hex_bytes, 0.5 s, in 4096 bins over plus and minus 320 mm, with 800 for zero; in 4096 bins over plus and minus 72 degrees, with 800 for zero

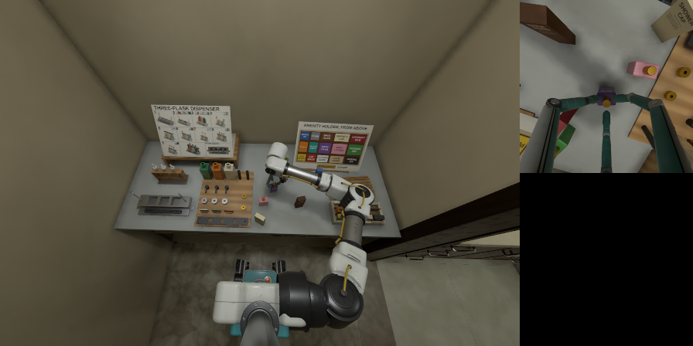R 77 1004 511, 0 100 0, -98 0 19, 30, tips 0 -21 199, 19 11 199, -18 11 199. Base. Camera 1100, 0 87 50, 100 0 0

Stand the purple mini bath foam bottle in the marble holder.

8008018307FF805800ED280082D8007E17EB8008297E8800800800800
